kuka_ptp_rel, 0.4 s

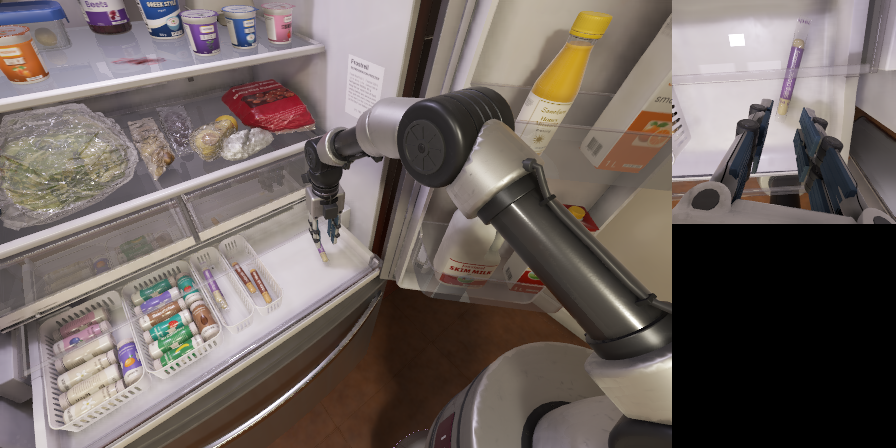R joints 50 65 63 0 51 12, 426 -472 99, 0 0 -100, -88 -47 0, 34. Torso joints 123. Camera 348 80 706, 6 -70 -71, -99 -13 4

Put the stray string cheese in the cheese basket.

PTP_REL {A1 0.05, A2 1.08, A3 -0.40, A4 0.02, A5 -0.65, A6 -0.06}
GRIP(27.5)
